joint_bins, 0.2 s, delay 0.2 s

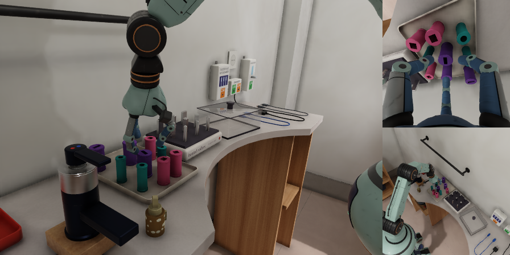R joints -35 37 95 -27 39 6, 472 283 102, 21 -11 -97, 64 77 5, 55, tips 0 -36 147, 30 18 146, -31 18 146. Torso joints 284. Base. Camera -18 639 350, 65 -69 -33, -72 -70 4

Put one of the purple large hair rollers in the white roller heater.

130 132 128 126 124 129 63 128 131 128 125 127 127 131 127 127 128 128 128 128
